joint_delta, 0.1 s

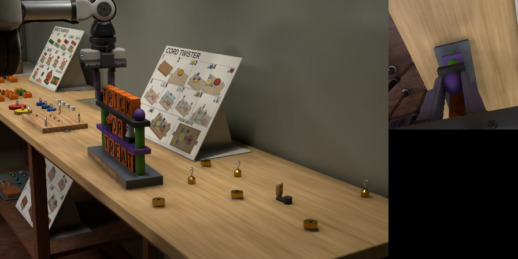R joints -96 97 87 109 82 91 83, 596 312 169, 0 0 -100, 99 -10 0, 24. Torso joints 653. Base. Camera 16 -1101 434, 51 83 -23, 86 -52 0

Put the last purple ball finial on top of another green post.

R500499502501502498500514 B500500500
